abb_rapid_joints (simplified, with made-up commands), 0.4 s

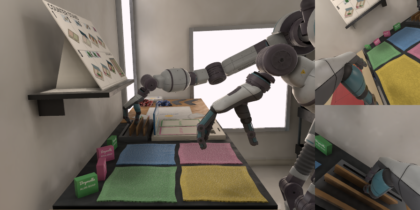R joints 76 22 -59 56 41 -60 31, 950 -174 73, -6 0 -100, 100 0 -6, 3, tips 21 46 152, 29 69 154, 6 70 154. L joints 11 46 24 116 50 -83 3, 553 549 196, -1 1 -100, -100 0 1, 119, tips 21 14 152, 30 -130 154, 6 -130 154. Torso joints 527. Base. Camera 703 1246 434, 7 -98 -18, -100 -6 -4
T_ROB_R: MoveAbsJ [76.1,22.3,-59.0,56.0,40.8,-59.5,31.0], v10, fine, tool0;
T_ROB_R: g_MoveTo 3.3;
T_ROB_R: Set_thumb [21.3,46.1,152.3];
T_ROB_R: Set_index [29.1,69.4,154.3];
T_ROB_R: Set_middle [6.0,70.1,153.9];
T_ROB_L: MoveAbsJ [11.3,46.2,24.1,115.7,50.2,-83.4,3.2], v10, fine, tool0;
T_ROB_L: g_MoveTo 119.0;
T_ROB_L: Set_thumb [21.4,13.5,151.9];
T_ROB_L: Set_index [29.9,-129.6,153.6];
T_ROB_L: Set_middle [5.8,-130.1,154.5];
Set_torso [527.4];
Set_base [0.0,0.0,0.0];

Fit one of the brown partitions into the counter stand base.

T_ROB_R: MoveAbsJ [76.0,22.9,-58.9,57.5,40.1,-59.8,31.8], v20, fine, tool0;
T_ROB_R: g_MoveTo 0.0;
T_ROB_R: Set_thumb [24.4,72.3,141.8];
T_ROB_R: Set_index [28.8,51.8,146.9];
T_ROB_R: Set_middle [6.7,62.1,150.3];
T_ROB_L: MoveAbsJ [11.2,46.2,24.2,115.8,50.2,-83.4,3.2], v10, fine, tool0;
